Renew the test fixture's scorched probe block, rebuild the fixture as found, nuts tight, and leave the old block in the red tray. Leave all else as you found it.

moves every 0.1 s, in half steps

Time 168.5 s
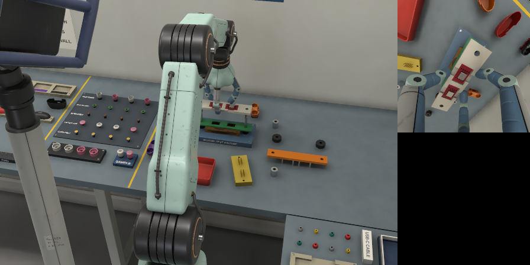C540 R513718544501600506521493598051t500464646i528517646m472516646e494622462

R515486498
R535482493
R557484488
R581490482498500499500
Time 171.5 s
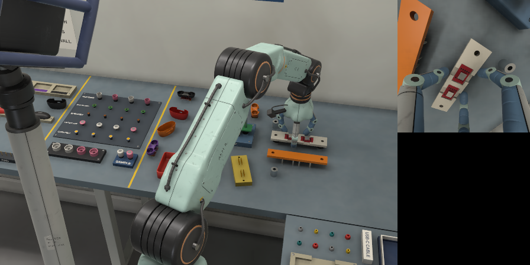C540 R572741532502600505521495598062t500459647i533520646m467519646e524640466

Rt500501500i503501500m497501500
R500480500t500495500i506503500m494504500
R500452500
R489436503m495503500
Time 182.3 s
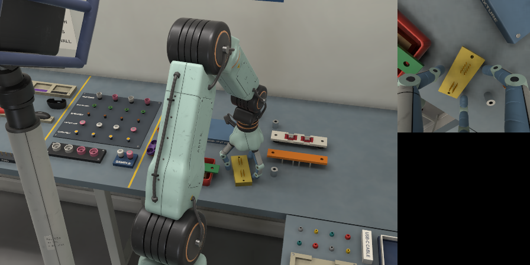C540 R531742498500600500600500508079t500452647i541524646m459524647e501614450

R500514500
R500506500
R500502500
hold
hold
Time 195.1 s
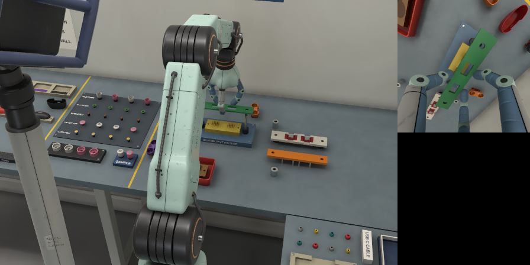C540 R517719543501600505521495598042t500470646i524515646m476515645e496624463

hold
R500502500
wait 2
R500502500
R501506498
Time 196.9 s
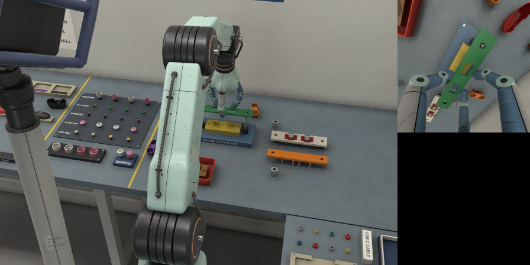C540 R517722543501600505521495598042t500469646i524515646m476515645e496624463

hold
R498502499
hold
hold
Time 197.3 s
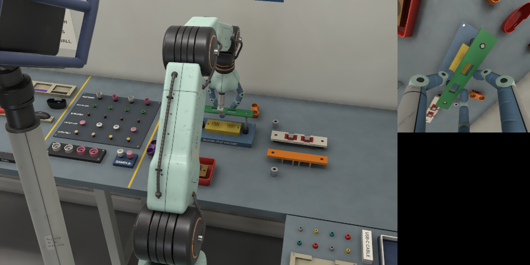C540 R516722543501600505521495598042t500469646i524515646m476515645e496624464

hold
R500506500
R500512500499500502500
R500514500
R502512501
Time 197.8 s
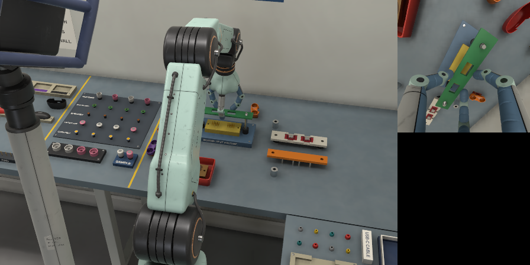C540 R516724543500600505521496598042t500469646i524515646m476515645e496625464

R502508501
R502504499
R500502500
R499500502
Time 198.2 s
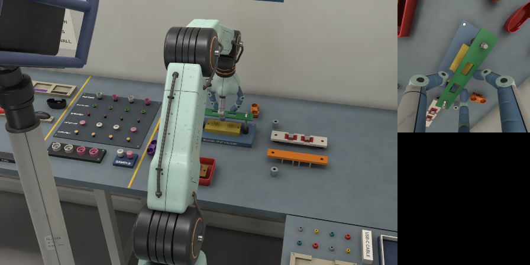C540 R517725543500600505521495598042t500469646i524515646m476515645e497625465

R498500501
hold
R499500498
hold
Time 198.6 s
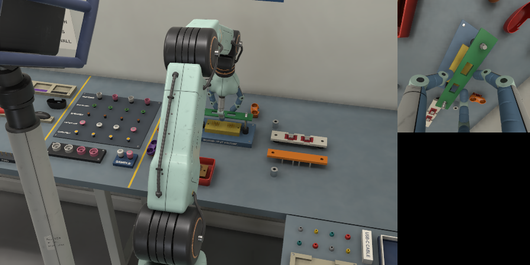C540 R516725543500600505521495598042t500469646i524515646m476515645e497625465

R502500499
hold
R500502500
R500504500
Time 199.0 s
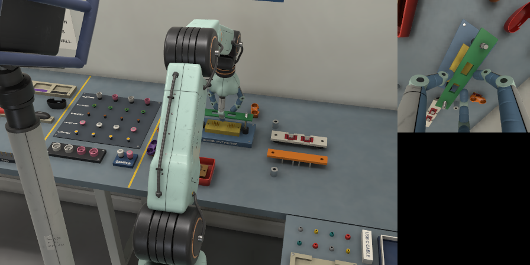C540 R517726543500600505521495598042t500469646i524515646m476515645e497625465

R500510500498500499500
R499514502496500501500
R499526502
R500534500
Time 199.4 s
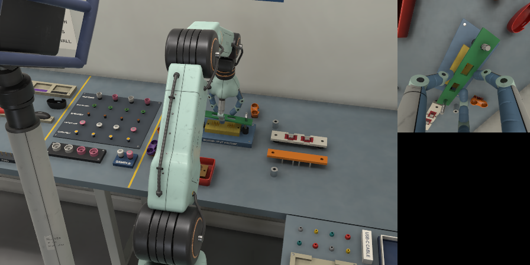C540 R517729543500600503521498598041t500470646i524515646m477514645e497628467

R500532500
R500526500
R500516500500500500500
R500508500
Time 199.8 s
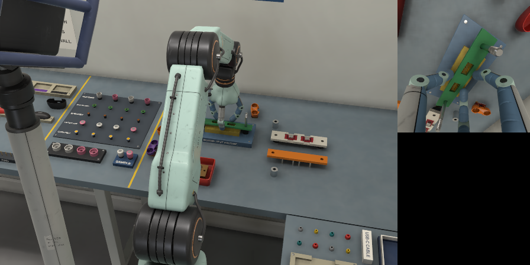C540 R517735543500600502521498598040t500470646i523514646m477513645e497630468

Rt500503500
Ri499499500
hold
Rt500503499m501499500
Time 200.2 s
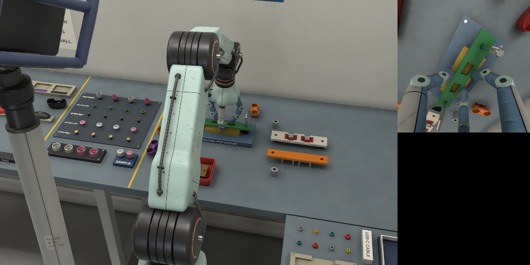C540 R517735543500600503521498598039t500470646i523513646m477513645e498630469

hold
Rt500501499i501500500m499501501
Rt500497500i505503500m495503501
Rt500495501i507504501m493504502
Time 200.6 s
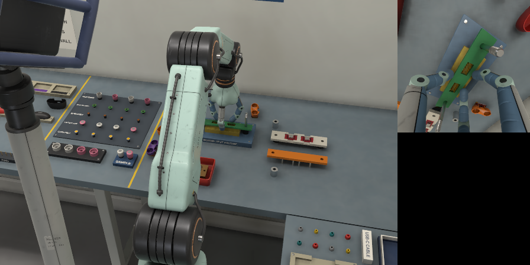C540 R517735543500600503521498598041t500469646i524514646m476514645e498630469

Rt500495500i507504501m493504501
hold
Rm498501500
hold
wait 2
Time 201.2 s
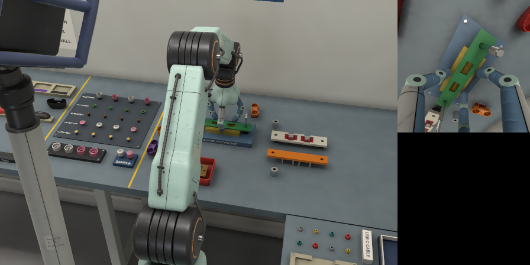C540 R517735543500600503521498598054t500465646i530518647m470518647e498630469

R500488500t500493500i507504500m493504500
R500474500
R500454500
R500436500
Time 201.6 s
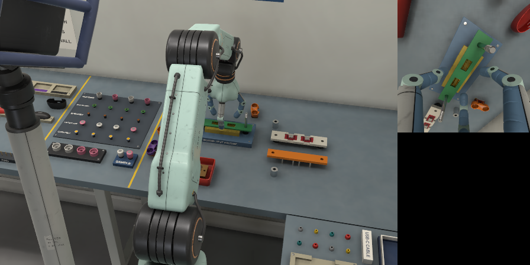C540 R517730543500600503521497598067t500458646i536521647m464521647e497628467

R500424500
R506418500
R539424492
R575442483
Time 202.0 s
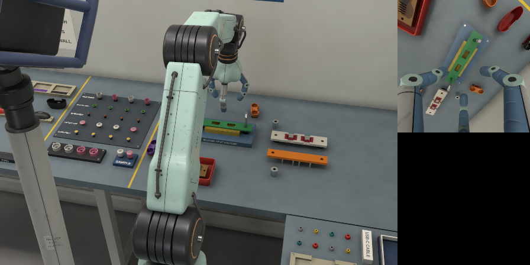C540 R520712543500600503521497598069t500458646i537522646m463522646e498623462

R601482477500500500500
R614520475502500499500
R617544473
R615554473502502499500
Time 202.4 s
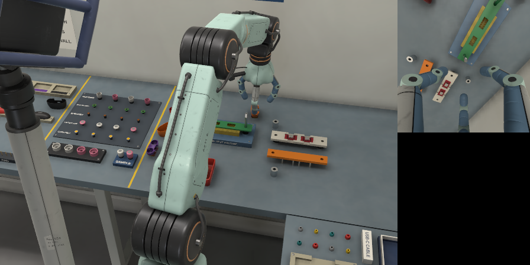C540 R544714537500600504521496598069t500458646i537522646m463522646e508625461

R614560475503502497500
R606560476503500497500
R591556479
R569550483502500499500
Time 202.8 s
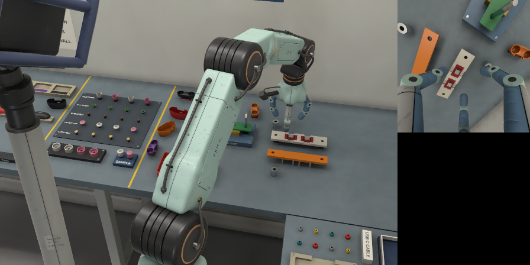C540 R567727532500600505522495598069t500458646i537522646m463522646e520633463

R537538491
R509524496
R500512500
R499506502
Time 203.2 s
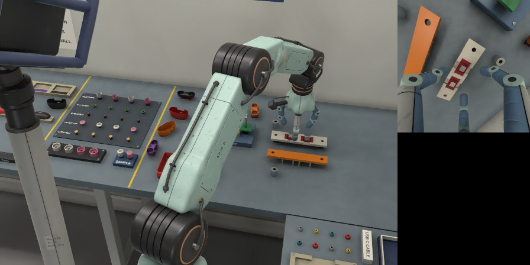C540 R572733531501600506521494597069t500458646i537522646m463522646e523636464

hold
hold
R498500499
hold
R500502500
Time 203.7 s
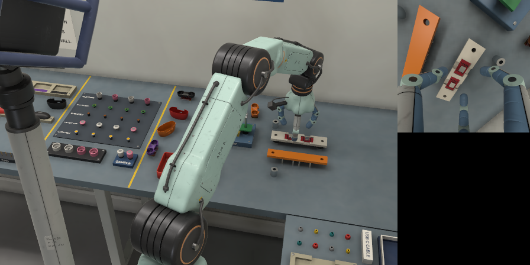C540 R572733531501600506522494597069t500458646i537522646m463522646e523636464

R500508500
R498516499
R498524499
R500528500
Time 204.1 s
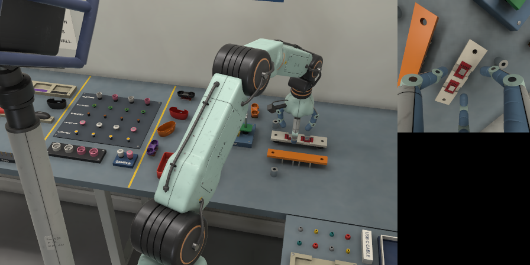C540 R572737531501600506522494597069t500458646i537522646m463522646e523637465

R500524500
R500516500
R500508500
R500504500
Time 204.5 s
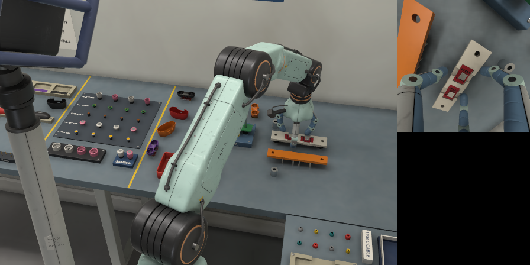C540 R572741531501600506521494597069t500458646i537522646m463522646e524639466

R500502500
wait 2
Rt500504500i496497500m504497500
hold
Rt500504500i496497500m504497500
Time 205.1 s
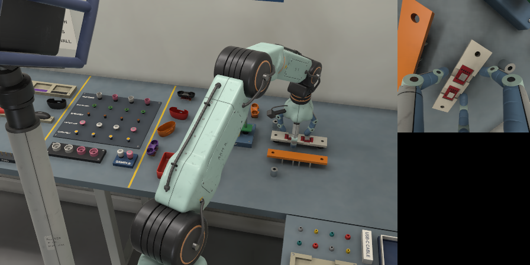C540 R572741531501600506522494597064t500460646i535520647m465520647e524639466

Rt500504500i496498500m504498500
Rt500504500i496498500m504498500
Rt500502500i496498499m504498499
Rt500504499i494497498m506497498
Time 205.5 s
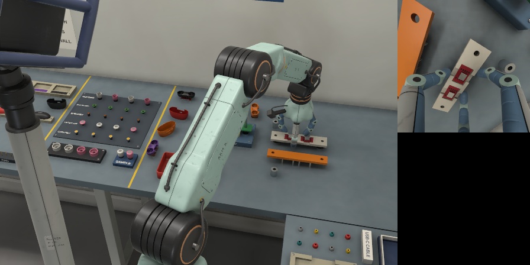C540 R572741531501600506522494597056t500464646i531518646m469518647e524639466

hold
Rt500505499i496497499m505496499
Ri499498500
R500498500m503496499
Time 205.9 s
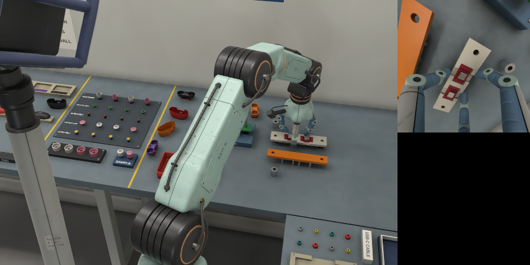C540 R572741531501600506522494597051t500464646i527517645m472518646e524639466

R500492500t500505499
R500480500m501495499
R500462500
R498444501
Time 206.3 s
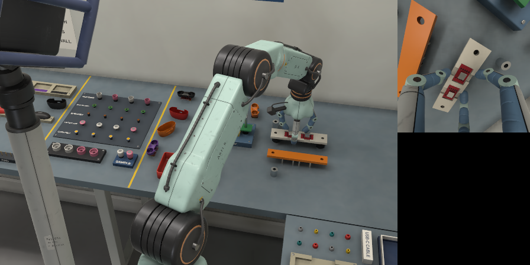C540 R572736531501600506522493597051t500464646i527517645m471517646e523637465

R484430504
R466424510
R444436514
R429452516498502499500i500497500
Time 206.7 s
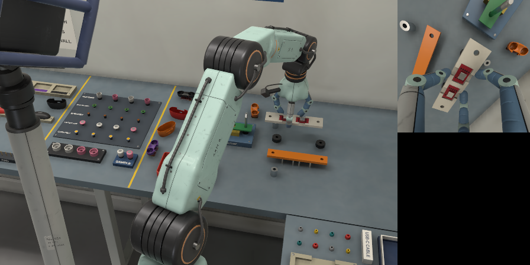C540 R564721533501600507521493597051t500464646i527517645m471517646e517630462

R421464518
R414472521
R414478521
R414486521498502501500
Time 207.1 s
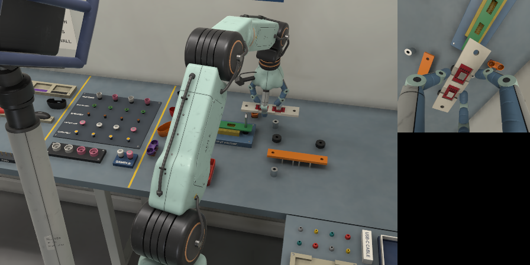C540 R546715537502600506522494597051t500464646i527516646m471517646e508624460

R411492522
R411496522i501497500m501496500
R409500521
R414504521
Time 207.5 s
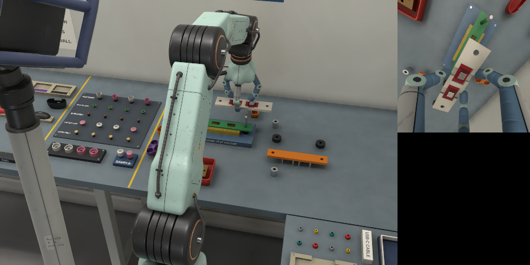C540 R526714542502600505523495597052t500464646i528516646m471517646e499622461

R427514518
R443522514
R469524506
R489522501
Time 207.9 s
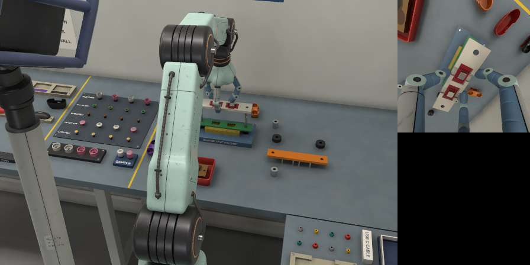C540 R513718545502600505523495597052t500464646i528516646m471517646e495623463

R500514500
hold
hold
R500500500
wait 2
R501504498498502499500
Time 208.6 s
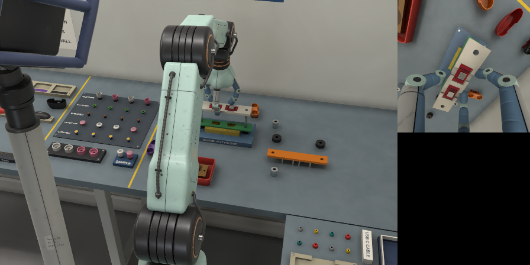C540 R513720545501600505523495597052t500464646i528516646m471517646e495624463

R502506499
R502506501
R502504501
hold
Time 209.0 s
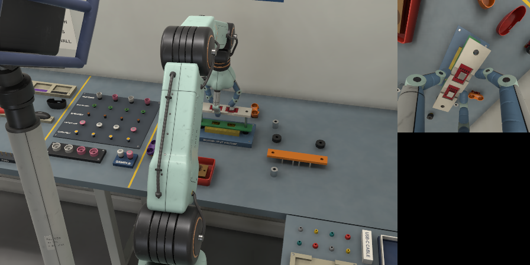C540 R514721544501600504524496597052t500464646i528516646m471517646e495625464

R499500502
R498502501
hold
R499500498
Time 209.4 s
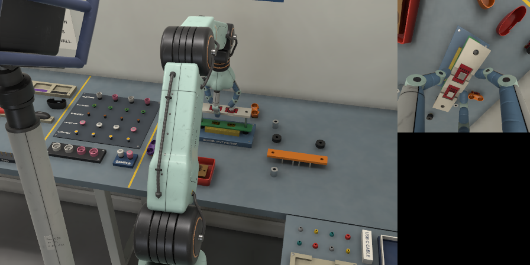C540 R513721545501600504524496597052t500464646i528516646m471517646e495625464

hold
R501500498
R502502499
R504500501
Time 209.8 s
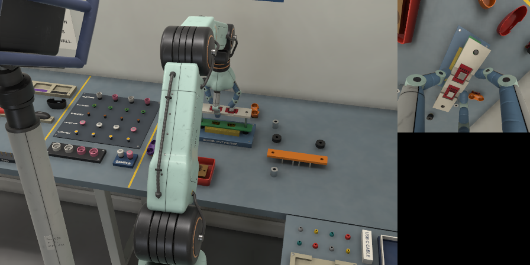C540 R514722544501600504524496597052t500464646i528516646m471517646e495625464

R501500502
R499502502
R498502499
hold
hold
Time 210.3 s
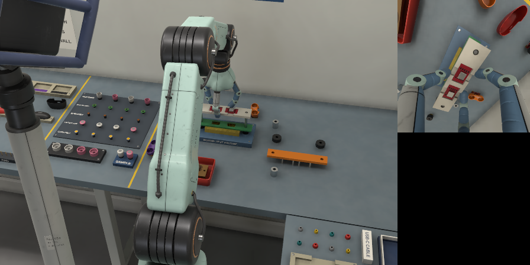C540 R513722544501600504524496597052t500464646i528516646m471517646e495625464

hold
R500506500
R500514500
R500516500
R501512498
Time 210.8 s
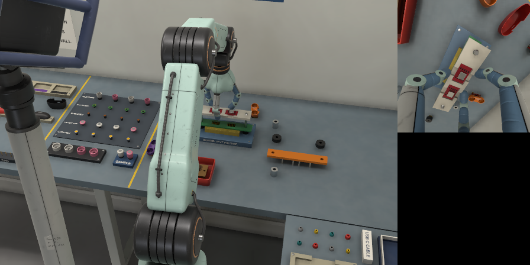C540 R513724545501600504524496597052t500464646i528516646m471517646e495626465

R502506499
hold
hold
R499502502
hold
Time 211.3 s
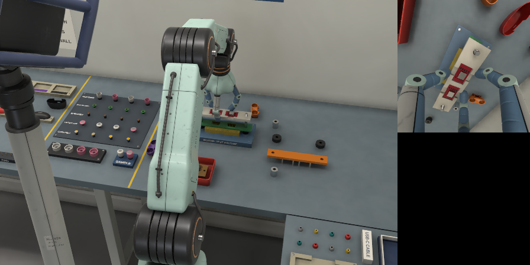C540 R514725544501600504524496597052t500464646i528516646m471517646e495626465

R498500499
hold
R499498498
R501500498
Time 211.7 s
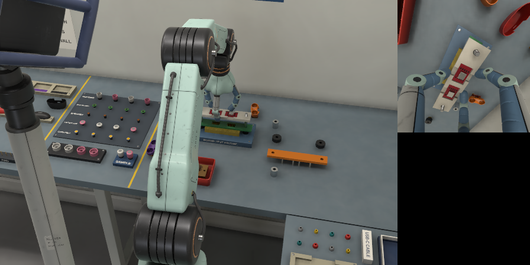C540 R513725544501600504524496597052t500464646i528516646m471517646e495626465

R502500499
R502502501
R500504500
R500508500
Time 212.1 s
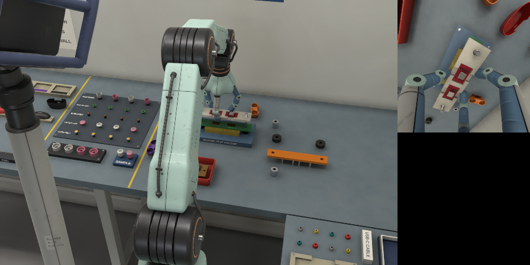C540 R514726544501600504524496597052t500464646i528516646m471517646e495626465

R500514500
R500524500
R500532500
R500532500
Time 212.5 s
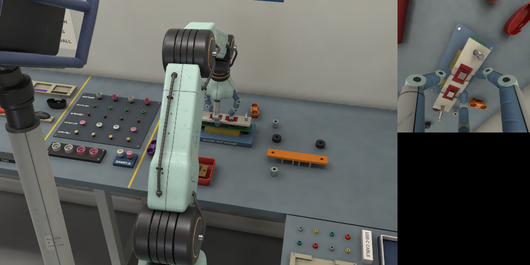C540 R514731544501600504524496597052t500464646i528516646m471517646e495628467

R500526500
R500516500
R500508500
hold
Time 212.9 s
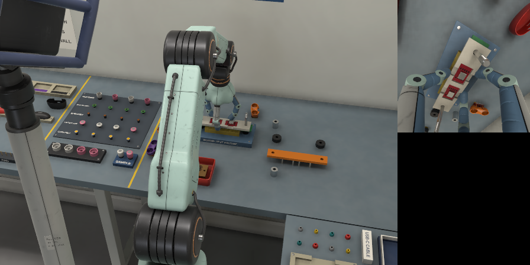C540 R514735544501600504524496597052t500464646i528516646m471517646e496629468

hold
Rt500503499i500499500m501498499
Rt500499500i499500500m500500501
Rt500498500i502501500m498501500
Rt500496500i504502500m496502500
Rt500493500i509505500m492504500
Rt500495500
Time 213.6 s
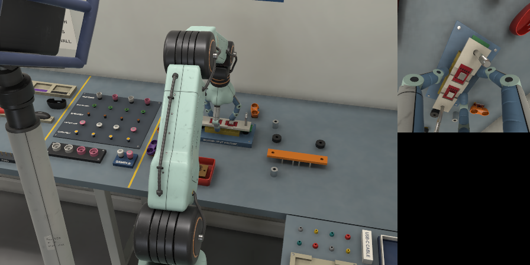C540 R514735544501600504524496597063t500458646i533519646m466520647e496630468

Rt500498500
Ri502501501
hold
hold
R500490500t500512500i490494500m510494500
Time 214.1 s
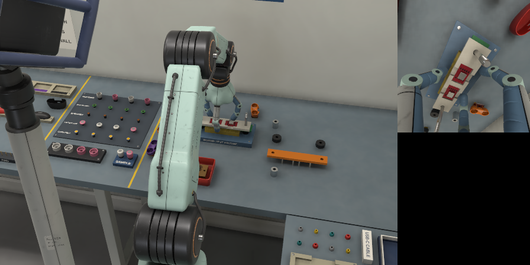C540 R514735544501600504524496597068t500458646i536521647m463522647e496629468

R500476500i489494500
R500458500t500512500i489494500m510494500
R500444500t500501500i493496500m507496500
R500434500499500502500t500504499i495497498m505497498
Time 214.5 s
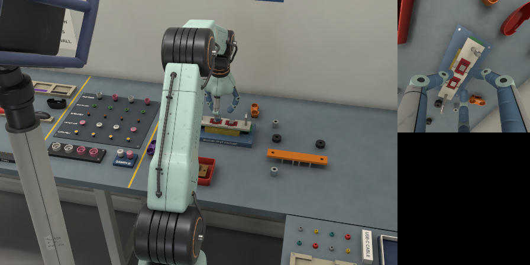C540 R514724544501600504524496597043t500469647i525514647m475515647e495626466

R503428495t500505500i496498500m504498500
R523442469t500505500i497498500m504498500
R545462440t500504501
R560488423498498499500t500502499i497498499m502498499
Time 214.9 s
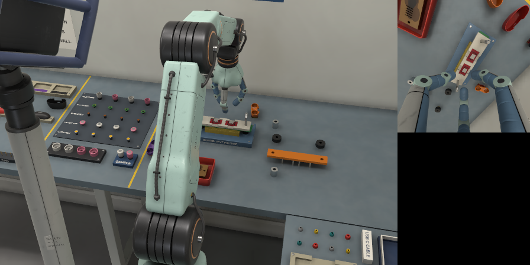C540 R520714535501600504524496597034t500475647i521512647m479513646e496619458

R563508418t500505499i494496498m505497498
R561520419496498501500t500501500i500501500m500499500
R561524419i502501501m499500501
R561528419i503502501
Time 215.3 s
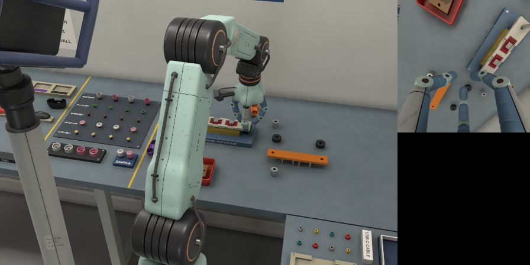C540 R534718517500600503523498597031t500476646i520512646m480511646e499613449

R561530417496500499500
R561532417496498499500
R560534423
R550534435498500499500
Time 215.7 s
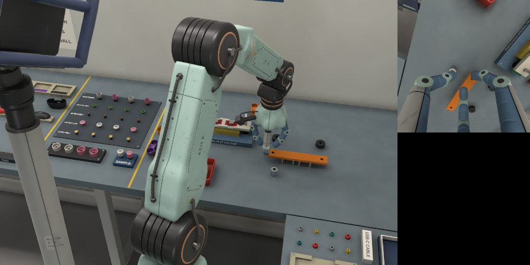C540 R548725500500600501522499598032t500476647i521512647m479512646e504611445

R538532450496500499500
R520532472
R506532491
R500524500500500500500
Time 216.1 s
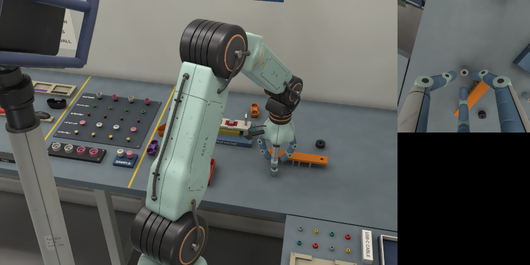C540 R552732495500600500522500598032t500476647i521512647m479512647e508612446

R500512500
R500504500
hold
hold
hold
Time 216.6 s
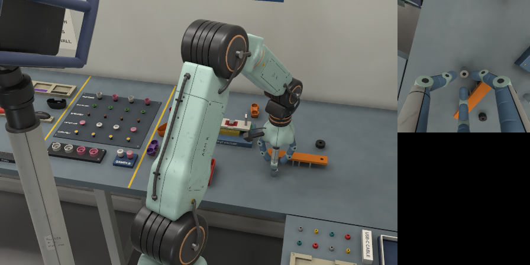C540 R552733495500600500522500598032t500476647i521512647m479512647e508613446

R500508500
R499520502
R499528502
R500532500
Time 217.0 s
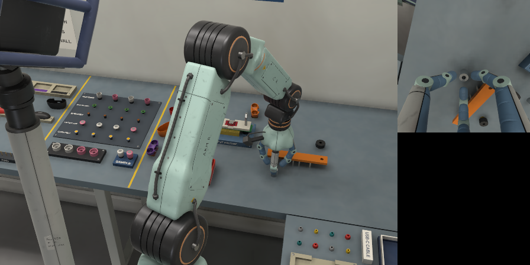C540 R552738495500600500522500598032t500476647i521512647m479512647e510615448

R500526500
R498518499
R500512500
hold
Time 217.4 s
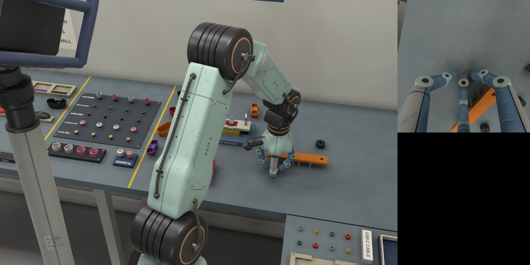C540 R552742495500600500522500598032t500476647i521512647m479512647e511617450

R500502500
hold
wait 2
R501498498500498500500t500505500i496498500m504498500
hold
